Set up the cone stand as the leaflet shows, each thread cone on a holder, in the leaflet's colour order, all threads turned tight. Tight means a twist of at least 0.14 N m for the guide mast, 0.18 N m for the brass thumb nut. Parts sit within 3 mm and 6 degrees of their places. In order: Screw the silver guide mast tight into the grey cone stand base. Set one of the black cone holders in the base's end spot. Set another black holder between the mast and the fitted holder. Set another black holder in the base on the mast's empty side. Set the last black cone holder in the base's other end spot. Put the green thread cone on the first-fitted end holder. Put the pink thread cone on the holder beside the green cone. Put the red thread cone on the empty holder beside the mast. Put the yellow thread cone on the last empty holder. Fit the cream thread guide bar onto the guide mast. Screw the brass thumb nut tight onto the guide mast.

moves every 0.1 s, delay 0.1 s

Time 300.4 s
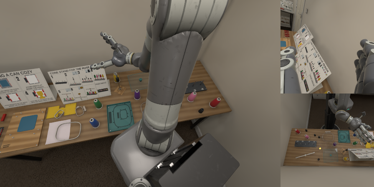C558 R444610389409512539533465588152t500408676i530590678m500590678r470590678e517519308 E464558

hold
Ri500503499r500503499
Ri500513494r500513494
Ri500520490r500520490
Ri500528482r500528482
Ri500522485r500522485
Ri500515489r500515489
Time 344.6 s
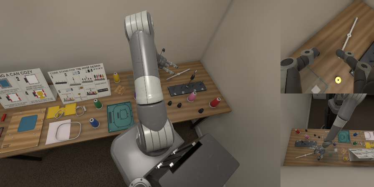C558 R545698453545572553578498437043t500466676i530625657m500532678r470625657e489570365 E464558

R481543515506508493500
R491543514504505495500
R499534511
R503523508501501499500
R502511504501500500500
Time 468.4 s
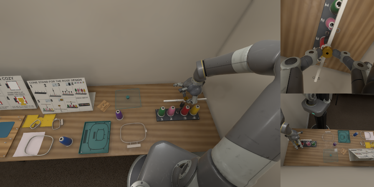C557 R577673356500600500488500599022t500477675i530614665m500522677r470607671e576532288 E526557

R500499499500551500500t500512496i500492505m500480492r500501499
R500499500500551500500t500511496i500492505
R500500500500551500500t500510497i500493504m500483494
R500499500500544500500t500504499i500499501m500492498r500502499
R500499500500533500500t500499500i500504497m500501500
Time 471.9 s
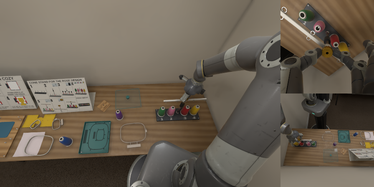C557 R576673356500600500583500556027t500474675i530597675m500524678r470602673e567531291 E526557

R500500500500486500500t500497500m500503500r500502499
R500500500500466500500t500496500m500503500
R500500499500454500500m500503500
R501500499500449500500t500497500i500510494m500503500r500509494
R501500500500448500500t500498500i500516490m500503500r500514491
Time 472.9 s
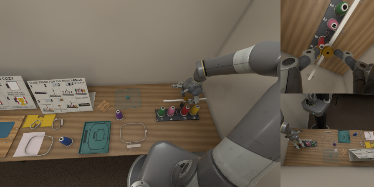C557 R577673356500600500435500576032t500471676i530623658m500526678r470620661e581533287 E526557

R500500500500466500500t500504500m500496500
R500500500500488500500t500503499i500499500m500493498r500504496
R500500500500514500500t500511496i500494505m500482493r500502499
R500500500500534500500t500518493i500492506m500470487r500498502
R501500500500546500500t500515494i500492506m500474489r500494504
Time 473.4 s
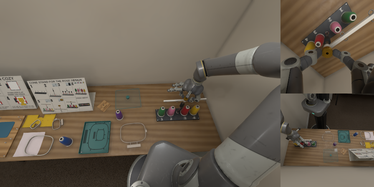C557 R577674356500600500433500574022t500476675i530619661m500522677r470620662e581533287 E526557

R501499499500551500500t500516494i500492506m500473489r500492506
R500499499500552500500i500492505m500474490r500492506
R500499499500552500500t500515495i500492505m500475490r500492505
R501499499500552500500i500492505r500492505e488498502
R500499499500552500500t500514496i500493504m500477491
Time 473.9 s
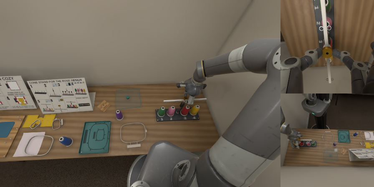C557 R577673356500600500527500596022t500476675i530608669m500522677r470607670e573531289 E526557

R500499499500551500500t500512496i500494503m500479492r500495503
R500499500500544500500t500505498i500499500m500490497r500499501
R500500500500534500500t500500499i500504498m500501500r500502499
R500500499500511500500t500498500m500502500
R500500499500486500500t500497500i500504498m500503500
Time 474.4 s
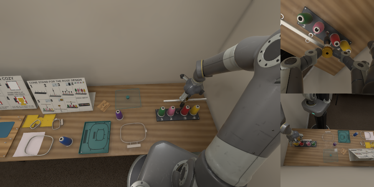C557 R576673356500600500581500558026t500475675i530606670m500524678r470606671e567531291 E526557

R501500500500467500500t500496500m500503500
R500500500500454500500t500494500i500507496m500505500r500507495
R500500500500449500500i500511493r500512492
R500500500500448500500t500497501i500513491r500512491
R501499500500448500500t500498501i500510492m500502500r500511491
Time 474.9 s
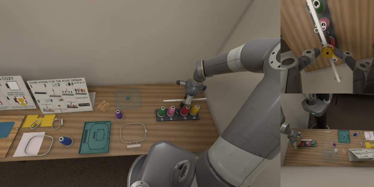C557 R577673356500600500510500599037t500469675i530617663m500529678r470616664e574531289 E526557

R501500500500448500500t500500501i500507494m500499500r500509493
R500500500500449500500t500504500m500496500e519505496
R500500500500449500500t500505500
R501500500500456500500t500505500m500496500
R500500500500466500500t500505500m500496500
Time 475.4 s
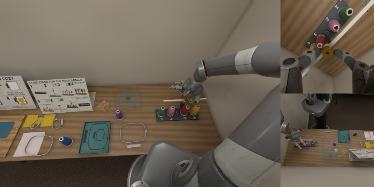C557 R577673356500600501420499560030t500473676i530624657m500526678r470624657e583534287 E526557

R500500500500480500500t500504499i500499501m500493498r500499501
R500500500500493500500t500511496i500494505m500481493r500494505
Rt500519492i500493506m500469486r500493506
Rt500520491i500492506m500467485r500492506
Rt500521492i500492506m500468486r500492506
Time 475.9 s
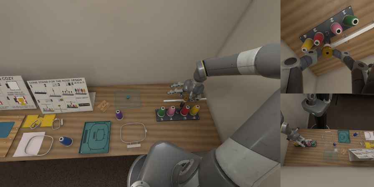C557 R577673357500600501413499550023t500476675i530618663m500522677r470618662e585534286 E526557

R500499499t500520492i500492506r500492506
Ri500492505m500469487r500492505
R500498498t500519493i500492505m500470487r500492505
Ri500492505r500492505
Rt500518493i500492505m500470487r500492505
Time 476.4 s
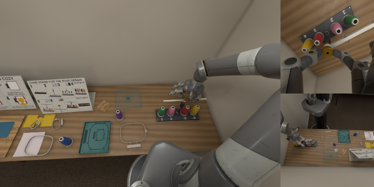C557 R577673356500600501413499550023t500476675i530605671m500523677r470605671e584534286 E526557

Ri500492505m500471488r500492505
Rt500517494i500493503m500472488r500493503
R500499498499503500500t500516494
R500499498499514500500i500497501m500473489r500497501
R500499498500528500500i500498501r500497501
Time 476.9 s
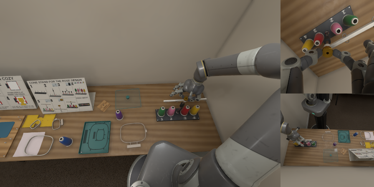C557 R577673356499600500419499558023t500476675i530596675m500523677r470597675e584534286 E526557

R500499498500541499500t500515494m500474489
R500499498500549500500
R500499499500552500500
R500498499499553500500
R500498499499553500500
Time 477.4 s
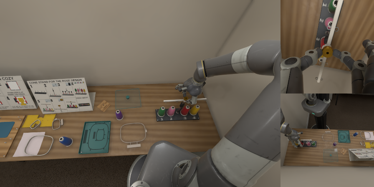C557 R577673356500600500506500600023t500476675i530595676m500523677r470594676e575532288 E526557

R499499499500552500500
R500499499500552500500
R500498499500549500500t500510497m500483494
R500498500500540500500t500502499m500496499
R500499500500524500500t500499500m500501500
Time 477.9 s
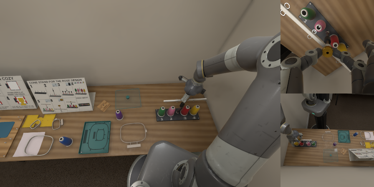C557 R577673356500600500578500562024t500475675i530595676m500523677r470594676e567530290 E526557

R500499499500499500500t500498500m500502500e503500499
R500499500500476500500t500497500m500503500e510501497
R500500500500460500500t500496500m500504500
R500500500500451500500
R500500500500448500500t500497500i500507497r500507497
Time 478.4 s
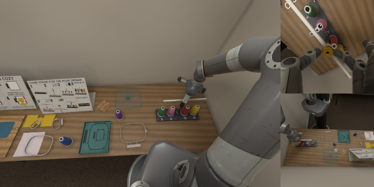C557 R577673356500600500540500591033t500471675i530595676m500528678r470594676e572531289 E526557

R501500500500448500500t500498500i500517491r500516492
R501500499500449500500t500498500i500522486m500501500r500517491
R500500500500449500500t500504500i500523483m500496500r500524483
R500500500500448500500i500516488
R501500500500451500500
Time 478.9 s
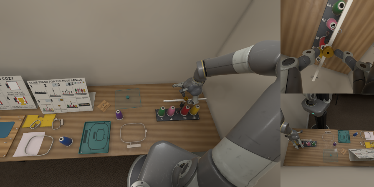C557 R577673356500600500436500577031t500473675i530624658m500526678r470622659e580533287 E526557

R500500500500461500500t500504500m500496500r500505496
R500500500500477500500t500502499i500499501m500493498r500501500
R500500500500501500500t500510496i500496504m500481493r500495504
R500500500500524500500t500518493i500493506m500469487r500493506e495498501
R500499499500541500500t500520492i500491508m500467484r500490509
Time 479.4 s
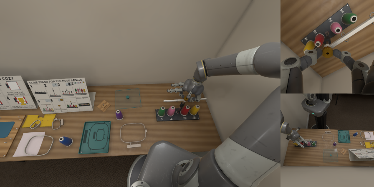C557 R577673356500600500427500568023t500476674i530622660m500522677r470618662e582533287 E526557

R501499499500549500500t500521492i500492506m500466485r500493505
R501499499500552500500i500492506m500467485r500494504
R501499499500553500500t500519493i500493505m500468486r500494504
R501499499500552500500t500517493m500470487r500492505
R501499499499552500500t500516494m500471488
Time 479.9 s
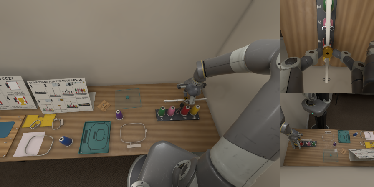C557 R577673356500600500526500596022t500477674i530607671m500522677r470607671e574531289 E526557

R501499499499552500500i500501499m500472488r500494503
R501499499500549500500t500510496i500501499m500481493r500498501
R501499499500540500500t500503499i500501499m500495499r500502499e492498501
R501499499500525500500t500499500m500501500r500504498
R501499499500500500500t500498500m500502500
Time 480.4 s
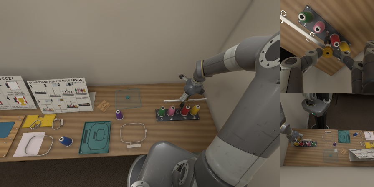C557 R576673356500600500582500558026t500475675i530602674m500524678r470606671e568531290 E526557

R501499498500476500500t500497500i500505497m500503500
R501500499500460500500t500497500m500504500
R500500500500452500500t500497500
R500500500500449500500t500497500i500509494m500503500r500508495
R500500500500448500500t500496500i500512492m500502500r500512491
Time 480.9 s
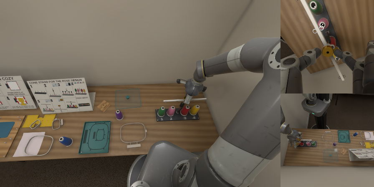C557 R577673356500600500511500599034t500471675i530609670m500528678r470611668e573531289 E526557

R501500500500448500500t500497501i500508494r500511492
R501500500500448500500t500503501i500514489m500496500r500511490
R500500500500449500500t500503501
R500500500500452500500t500504500e517505496
R500500500500461500500t500504500m500496500
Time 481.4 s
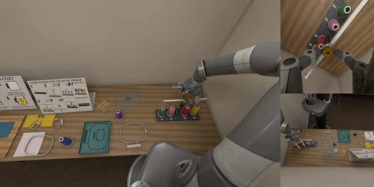C557 R577673356500600500429500571030t500472676i530621660m500526678r470619662e582533287 E526557

R501500500500473500500t500504499i500503497m500494499r500505495
R500500500500487500500t500512496i500499501m500481494r500502498
Rt500519493i500495504m500470487r500499501
R500500499500500500500t500517493i500492506m500473488r500495504
Rt500517494i500491507m500474489r500494504
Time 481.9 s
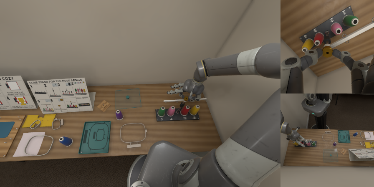C557 R577673356500600500413500550023t500477675i530617663m500522677r470616664e584534286 E526557

R500499499500504500500t500514495i500492506m500477491r500494505
R500499499500515500500i500492505r500494504
R500499499500528500500t500513496m500478492r500492505
R500499499500541500500i500495503m500479492
R500500499500549500500t500512496i500493504r500495503
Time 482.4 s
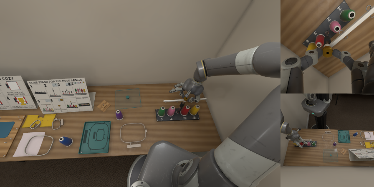C557 R577673356500600501449499586023t500477675i530606671m500523678r470605672e580533287 E526557

R500500499499552500500t500511496i500493504m500481493r500496502
R500499499499552500500t500510497i500495503m500482494r500496502
R500500499500552500500i500497501m500483494
R500500499500552500500t500509497i500498501r500497501
R500500499500551500500m500484495r500497501
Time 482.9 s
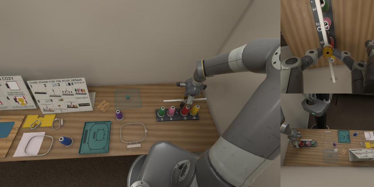C557 R577673356500600500546500589023t500477675i530599675m500523678r470599674e572531289 E526557

R500500500500548500500t500506498m500490497r500499501e489498502
R500500500500539500500t500501500m500497500r500502499
R501500500500524500500t500499500i500501500m500501500
R501500499500499500500t500498500m500502500
R500500500500476500500t500497500m500504500
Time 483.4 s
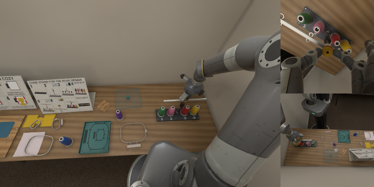C557 R577673356500600500576500565027t500475676i530600675m500525678r470600674e568530290 E526557

R500500500500460500500t500494500i500503498m500505500r500503498
R500500500500452500500t500493500i500511493m500505500r500513492
R500500500500449500500t500495500i500517489m500503500r500516490
R501500500500449500500i500518487r500518488
R501500500500449500500r500512491
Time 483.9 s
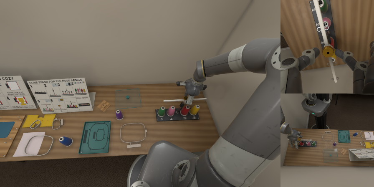C557 R577673356500600500501500600039t500468676i530616665m500530678r470616664e575532289 E526557

R500500500500449500500t500505500i500509492m500495500r500509493e518504495
R500500500500449500500t500505500
R501500500500452500500m500495500
R500500500500461500500t500505500m500495500
R500500500500477500500t500503499i500503497m500493498r500499500
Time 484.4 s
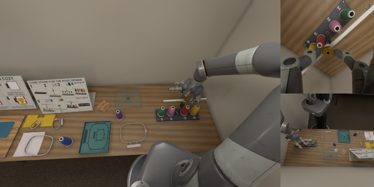C557 R577673356500600500419500558029t500474676i530621660m500526679r470624657e583534286 E526557

R500500499500501500500t500511496i500499500m500480492r500495504
R500500499500524500500t500515494i500495504m500473488r500493506
R500500499500541500500t500515494i500493505m500473488r500492506
R501499499500549500500t500516493i500494504m500471487r500492506
R501499499500552500500t500518493i500496503m500468486r500492506
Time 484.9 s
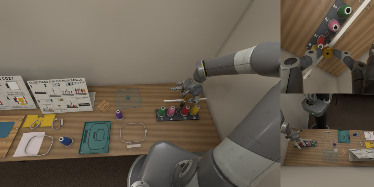C557 R577673356500600500467500594024t500477674i530608670m500523677r470614665e579533288 E526557

R501499499500553500500t500519493m500467485r500492505
R501498499500553500500t500520492i500502499m500465484r500492505
R501499499500552500500i500501499r500492505
R501499499500552500500t500519493m500466485r500492505
R501498499500550500500t500513496m500477492r500496502
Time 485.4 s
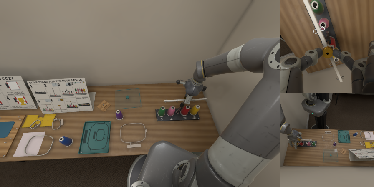C557 R576673356500600500554500584023t500477674i530608670m500523677r470604672e570531290 E526557

R501499499500541500500t500503499m500494498r500502498
R501499499500525500500t500499500m500501500r500505497e497499501
R501499499500500500500t500498500m500502500r500505497
R502499499500477500500t500497500i500500501m500503500
R501500499500461500500t500497500
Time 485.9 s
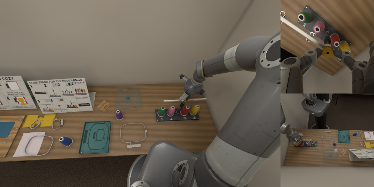C557 R577673356500600500565500576029t500474675i530609669m500526678r470607670e569531290 E526557

R500500500500452500500t500497500i500501500m500503500r500502499
R500500500500449500500t500496500i500507494r500509494
R500500500500449500500t500496501i500511492m500502500r500512492
R500500500500449500500i500513490r500512491
R500500500500449500500t500503501i500511491m500495500r500511492
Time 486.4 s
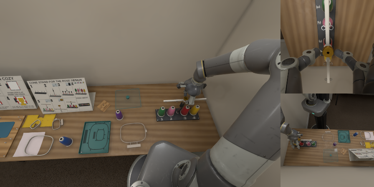C557 R577673356500600500481500598037t500469675i530618663m500529678r470618663e577532288 E526557

R501500500500449500500m500495500
R501500500500452500500t500505500
R500500500500461500500t500501500m500499500
R500500500500473500500t500507497i500501499m500489496r500497502
R500500500500487500500t500515494i500497502m500476490r500494505
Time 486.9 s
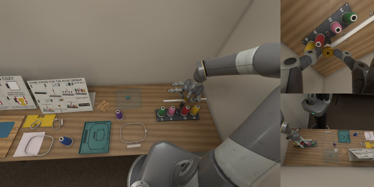C557 R577673356500600500416500554028t500474676i530622659m500525678r470624658e583534287 E526557

Rt500524490i500494505m500463483r500493506
Ri500492506r500492506
Ri500494505r500492506
R501499499500504500500t500519493i500495503m500468486r500492506e502500499
R501499499500515500500t500518493i500498501m500469486r500492505e498499499
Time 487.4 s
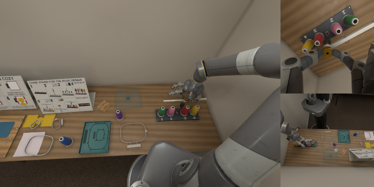C557 R577674356500600500417500556021t500478674i530609669m500522677r470612667e584534286 E526557

R501499499500528500500i500498501m500470487r500492505
R500499499500540500500t500516494i500494503m500471488r500492505
R500499499500549500500t500515494i500494504m500472488r500492505
R500499499499552500500i500494504r500492505
R501499499499552500500t500514495i500495503m500473489r500494503
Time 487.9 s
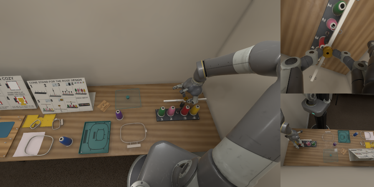C557 R577673356500600500488500599022t500478674i530603673m500522677r470600675e577532288 E526557

R501499499500552500500i500499500r500497501
R500499499500551500500m500474489
R501499499500552500500t500514495i500499500m500475490r500498501
R501499499500549500500t500509497m500483494
R501499499500540500500t500502499i500499501m500496499r500499500
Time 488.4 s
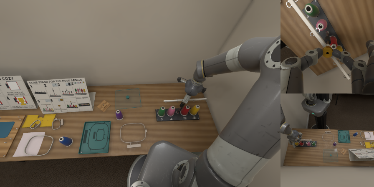C557 R577673356500600500569500573022t500477675i530601674m500522677r470597676e569531290 E526557

R501499499500525500500t500499500m500501500r500501500e496499501
R501499499500500500500t500498500m500502500
R501500499500477500500t500497500m500503500
R500500499500460500500t500495500i500503498m500504500r500503498
R500500500500452500500t500494500i500512492m500505500r500513492
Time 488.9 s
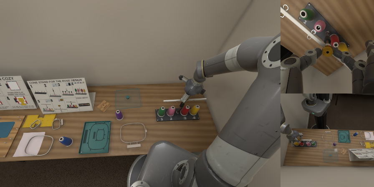C557 R577673356500600500558500581030t500473675i530601674m500526678r470598675e570531290 E526557

R500500500500450500500i500518488m500504500r500519487
R500500500500449500500t500497501i500518487r500519487
R500500500500450500500t500498501i500512490r500514490
R500500500500450500500t500503501i500508493m500496501r500511492
R501500500500450500500t500504500m500496500
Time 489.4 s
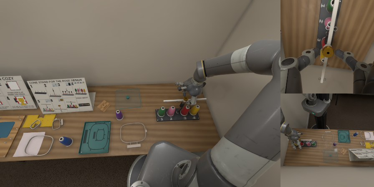C557 R577673356500600500464500593038t500468676i530622659m500530678r470622659e578532288 E526557

R501500500500453500500t500505500m500496500e517505496
R500500500500462500500t500505500m500495500
R500500500500476500500t500503499i500499501m500494498r500499500
R500500500500501500500t500511497i500494505m500481494r500497503
R500500499500524500500t500518492i500493506m500469486r500493506
